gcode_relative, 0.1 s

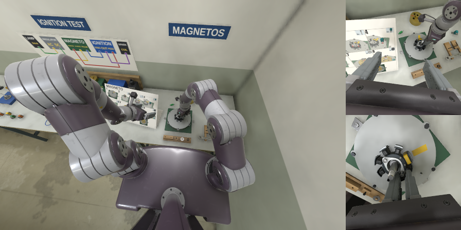R 464 -22 885, -1 -1 -100, 79 -62 0, 14. L 348 201 1115, 60 -31 -73, -46 -89 0, 94. Base. Camera 8 9 1687, 49 6 -87, 11 -99 0

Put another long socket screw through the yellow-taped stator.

T1 G91 G1 X-0.2 Y-0.3 Z1.9 A0.2 B0.0 C5.5 S13.7
